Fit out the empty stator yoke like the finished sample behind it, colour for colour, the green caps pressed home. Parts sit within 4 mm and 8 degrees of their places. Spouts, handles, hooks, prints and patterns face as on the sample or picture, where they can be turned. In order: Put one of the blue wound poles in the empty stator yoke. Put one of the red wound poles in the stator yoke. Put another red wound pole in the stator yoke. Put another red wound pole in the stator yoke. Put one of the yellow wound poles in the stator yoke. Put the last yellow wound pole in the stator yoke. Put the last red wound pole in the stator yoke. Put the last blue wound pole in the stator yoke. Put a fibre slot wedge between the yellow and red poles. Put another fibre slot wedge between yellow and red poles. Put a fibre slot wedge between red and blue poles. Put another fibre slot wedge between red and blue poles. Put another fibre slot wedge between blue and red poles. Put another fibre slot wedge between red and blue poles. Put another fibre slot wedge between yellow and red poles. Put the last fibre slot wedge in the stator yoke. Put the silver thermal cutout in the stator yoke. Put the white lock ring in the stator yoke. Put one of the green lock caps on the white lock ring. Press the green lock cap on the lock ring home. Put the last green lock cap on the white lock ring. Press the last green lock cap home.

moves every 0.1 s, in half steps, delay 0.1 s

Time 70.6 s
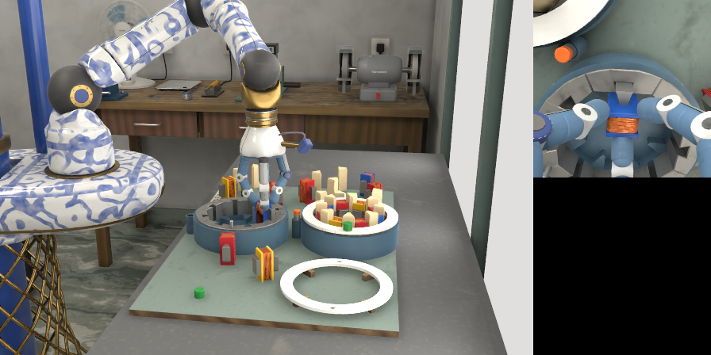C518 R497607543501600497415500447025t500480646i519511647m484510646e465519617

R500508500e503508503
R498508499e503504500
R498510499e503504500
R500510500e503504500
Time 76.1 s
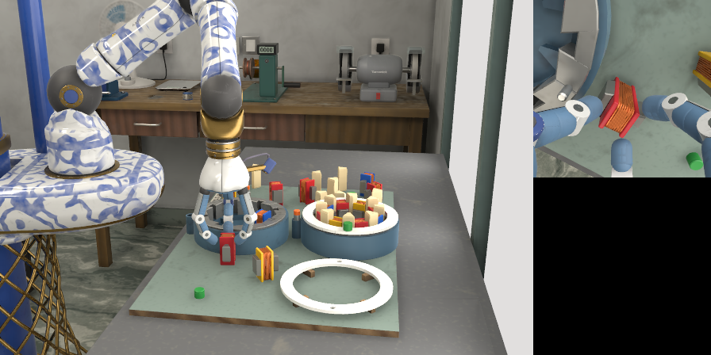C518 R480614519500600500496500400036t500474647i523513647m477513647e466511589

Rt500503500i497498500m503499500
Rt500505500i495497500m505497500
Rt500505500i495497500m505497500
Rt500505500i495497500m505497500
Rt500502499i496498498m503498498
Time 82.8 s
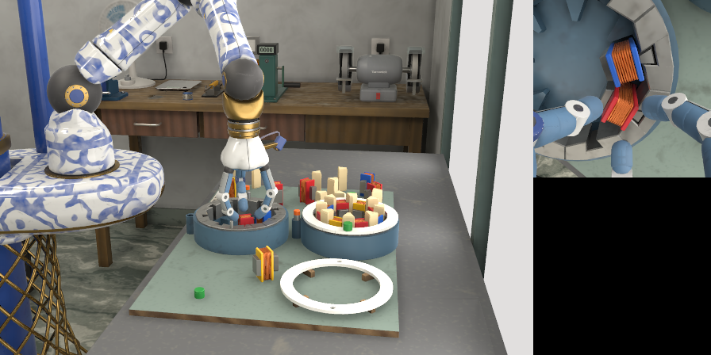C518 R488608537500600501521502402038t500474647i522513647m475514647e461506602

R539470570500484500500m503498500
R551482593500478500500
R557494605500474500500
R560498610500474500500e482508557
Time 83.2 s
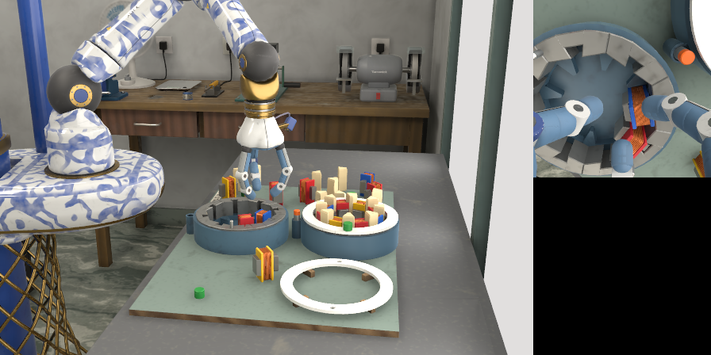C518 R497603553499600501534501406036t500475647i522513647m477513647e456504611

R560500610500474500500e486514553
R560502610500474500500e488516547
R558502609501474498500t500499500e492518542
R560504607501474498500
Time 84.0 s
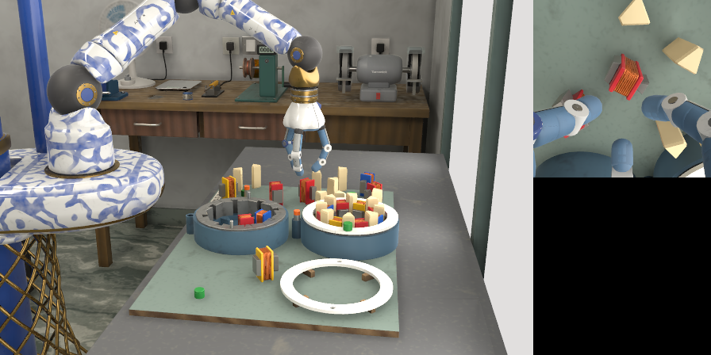C518 R520606595499600500564500423036t500474647i522513647m477513647e453512629

R508518512
R500510503
hold
hold
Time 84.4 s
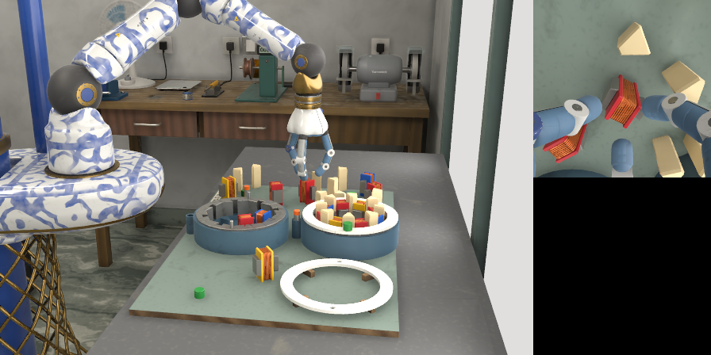C518 R522610598500600500566500425036t500474647i522513647m477513647e454514630

R501498498
hold
R501500498
R502506494
R503512493
R502520494
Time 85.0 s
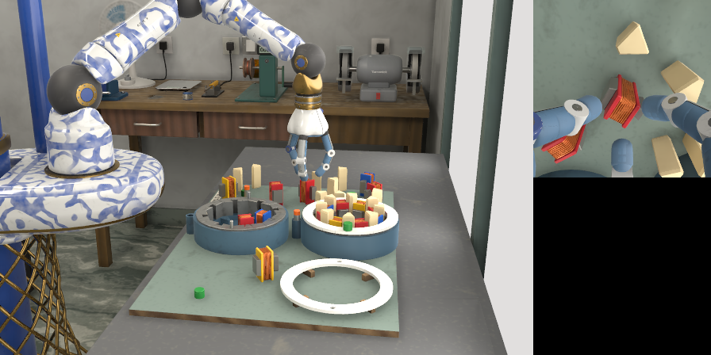C518 R522610598500600500566500425036t500474647i522513647m477513647e455515630

R500522497
R498514499
hold
hold
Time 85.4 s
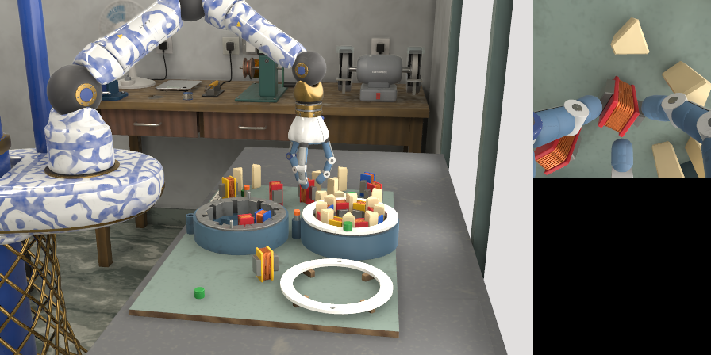C518 R522614597500600500566500425036t500474647i522513647m477513647e456516630

Rt500503500i497498500m504498500
Rt500505500i495497500m505497500
Rt500505500m505497500
Rt500505500i499499500m505497500
Rt500500499m505497499
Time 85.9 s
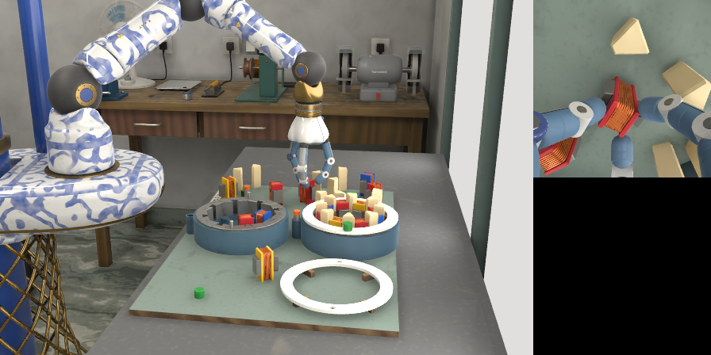C518 R522614597500600500566500425029t500477647i520512647m481511647e456516630

Rt500504498i493496497m506497497
Rt500509496i486493494m510494494
Rt500511496i486492493m511494494
Ri487493494
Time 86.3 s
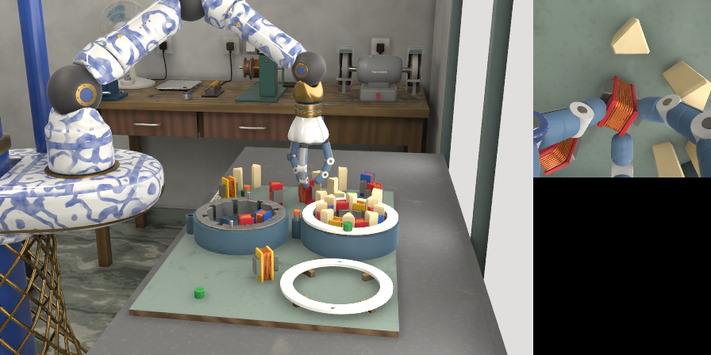C518 R522614597500600500566500425026t500478646i519511647m483510647e456516630

hold
Ri488492494m511493494
hold
hold
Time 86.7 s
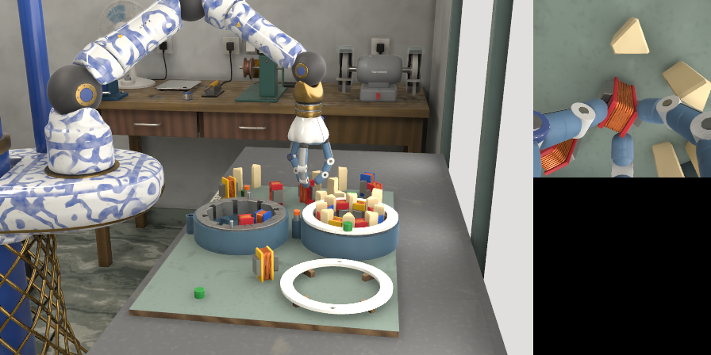C518 R522614597500600500566500425025t500479646i519511647m484510646e456516630

R500486500
R498468496500498500500e490490502
R491448482500488500500i487492494
R481434466500476500500m510493495
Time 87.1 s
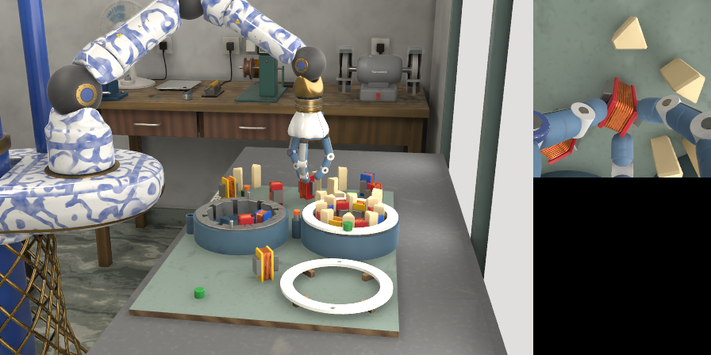C518 R522610596500600500567500426025t500478646i519511647m484510646e455515630

R468436441499460502500t500511496i486491493m512492494
R456450418499444502500t500512495i484490492m513492493
R450470406500436500500t500514494i483490491m515491492
R446484402500434500500e488458442
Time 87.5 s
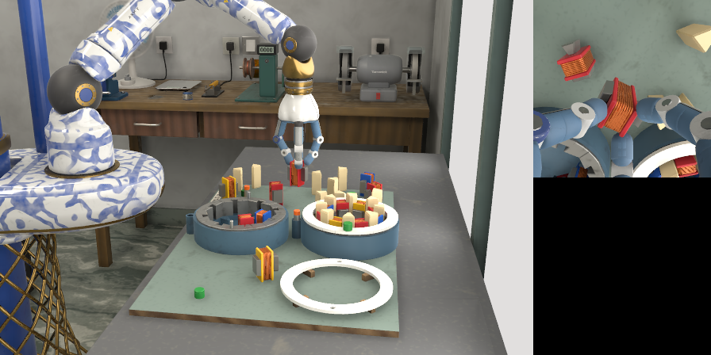C518 R515598583500600500587500451025t500478647i519510647m484509646e451505623

R446492405500434503500
R449498407500434503500i483489491
R456500415499442502500
R461502430499452502500
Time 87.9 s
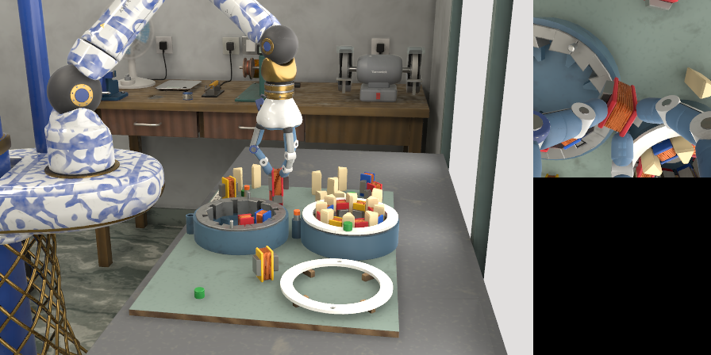C518 R504598563499600501600501497025t500479646i518510647m484509646e449497609

R475506454499468502500
R486510473500482500500
R494506488500492500500
hold
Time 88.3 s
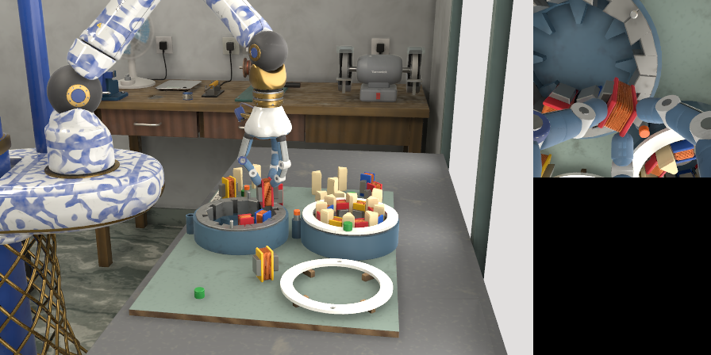C518 R499599554499600501598501518025t500479647i519510647m484509646e449494601

hold
hold
R500500500
R503504497500504503500m513490492
R503508497501504506500
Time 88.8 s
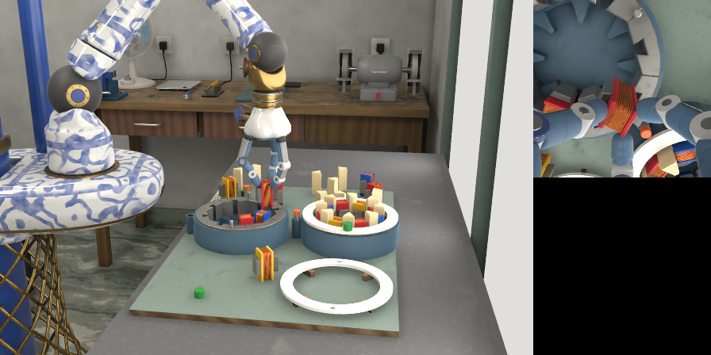C518 R499600554499600501598501518025t500479647i519510647m484509646e449494601

R504510498
R501510498
R500510500
R500510500
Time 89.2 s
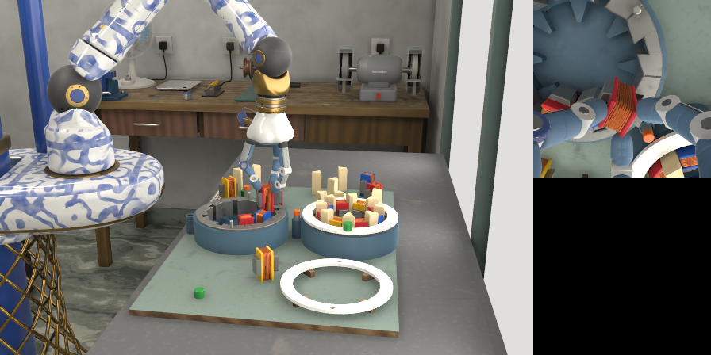C518 R499602553496600501599504516025t500479647i518510647m484509646e452497601

R500510500
R498510499
R498510499
R500510500
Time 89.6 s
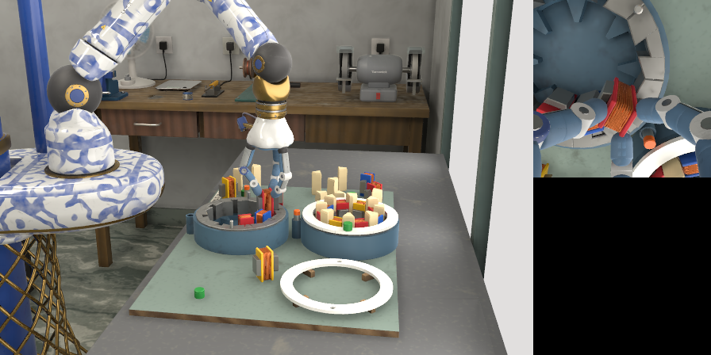C518 R499605553496600501599504516025t500479647i518510647m484509646e453498601

R500510500e508508506
R500510500
R500510500
R500510500
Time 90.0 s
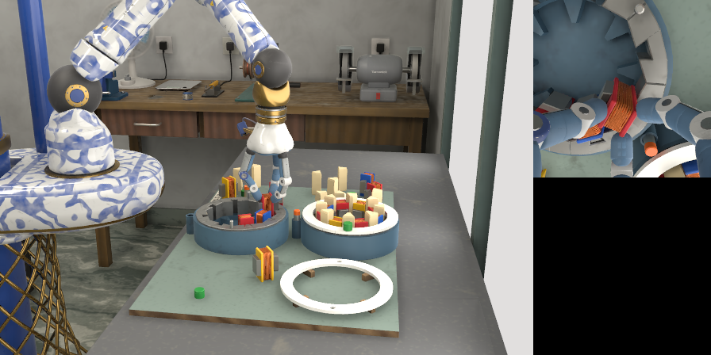C518 R499607553496600501599504516025t500479647i518510647m484509646e454499601

R500510500
R499508502
R500508500i484488491m513491493
R500510500
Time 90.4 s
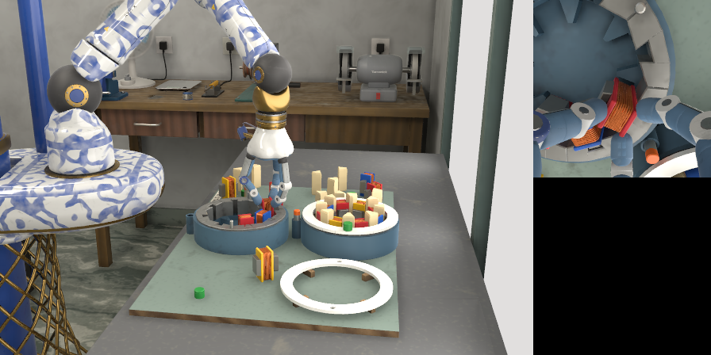C518 R499609553496600501599504516025t500479647i518510647m484509646e455500601

R500512500
R498508499
R498504499
R500500500500502500500
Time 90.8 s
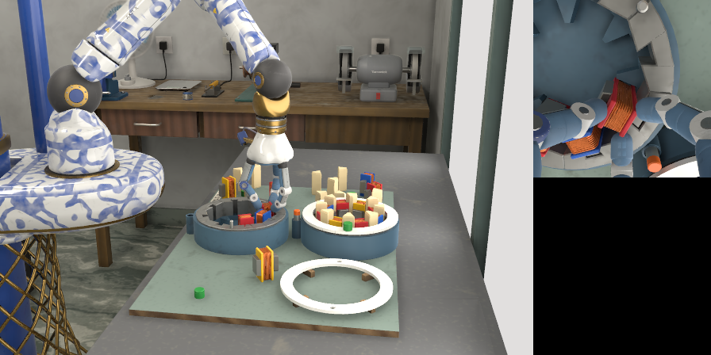C518 R499612553496600501599504516025t500479647i519510647m484509646e457501601

hold
hold
Rt500509496i489492495m509494496
Rt500502499i497498499m502498499
Rt500499500i501500500m499500500
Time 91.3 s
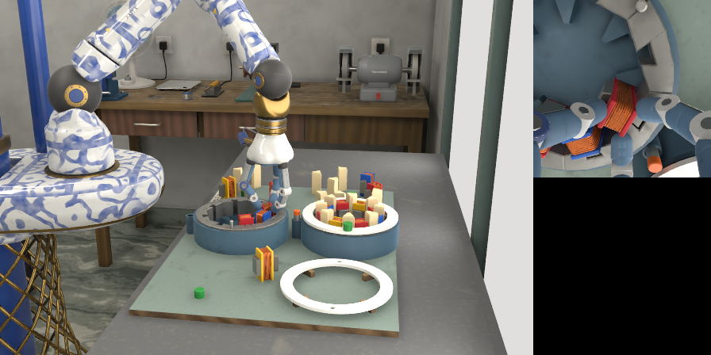C518 R499612553496600501599504515026t500478647i519510647m484509646e457501601

Rt500499500i501501500m499501500
Rt500499500i502501500m499501500
Rt500498500m498501500
Rt500497500i503501500m497502500
hold
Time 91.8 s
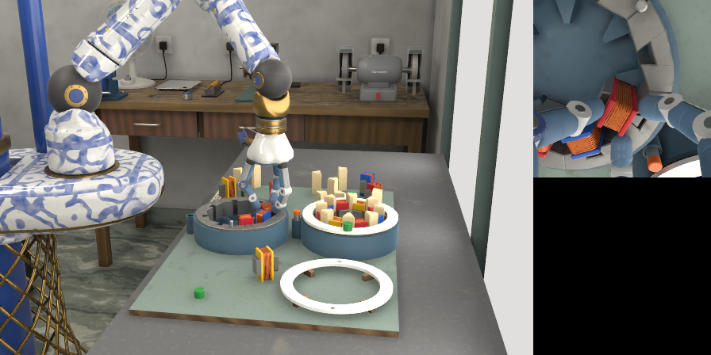C518 R499612553496600501599504515031t500475647i521511647m481510647e457501601

Rt500500499m497502500
Ri500501500
R499496502
R500484503
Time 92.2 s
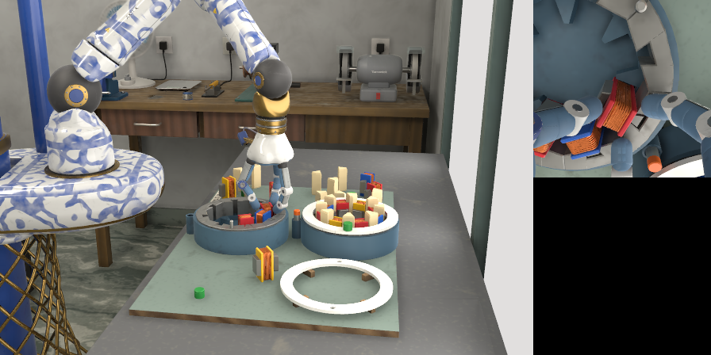C518 R499612553496600501599504515036t500474646i523513647m478512647e457501601

R501468511500502500500
R504454534498510499500
R505450561498518499500
R505462592498528499500e458484558
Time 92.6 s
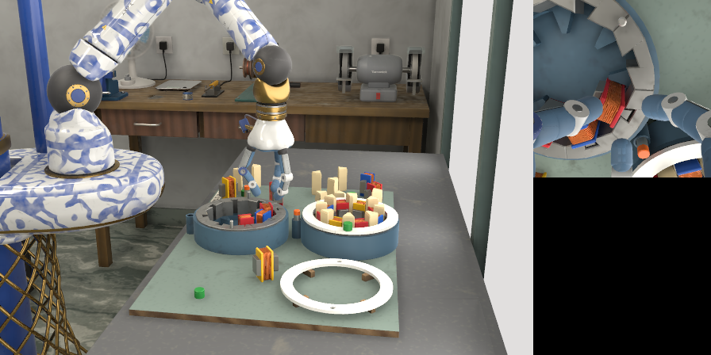C518 R500605558497600500599503510036t500474646i523513647m478513647e453498603

R509482610498534499500e460494568
R511498623500536497500e465502569
R511510614500534497500e474508564
R507526596500530497500e487516554
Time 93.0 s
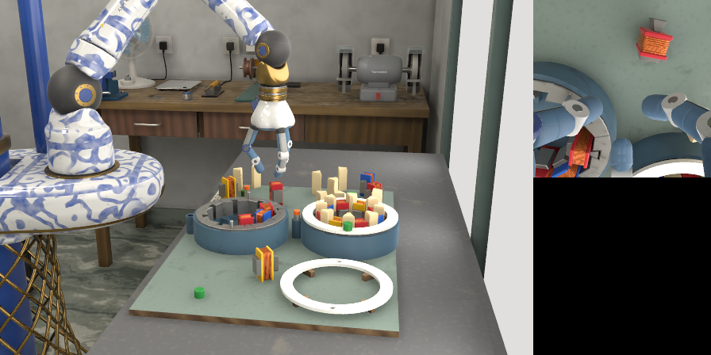C518 R502601578499600500599501490036t500474646i523513647m478513647e444496616

R506536569501522498500e499520540
R503536538501512498500
R500528516
R500514503
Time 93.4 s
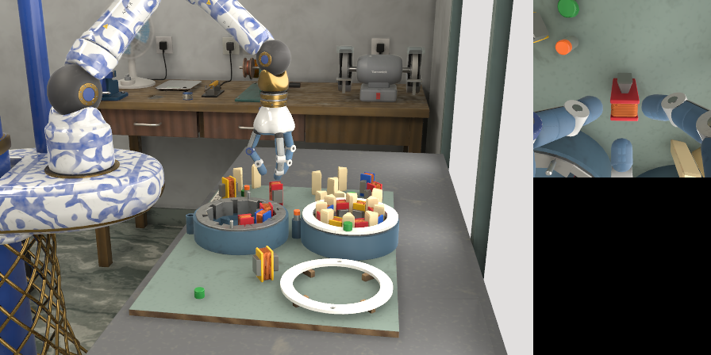C518 R503608594500600499596500473036t500474646i523513647m478513647e443500626

hold
R500500500
R500500500
R501502498
R503506497
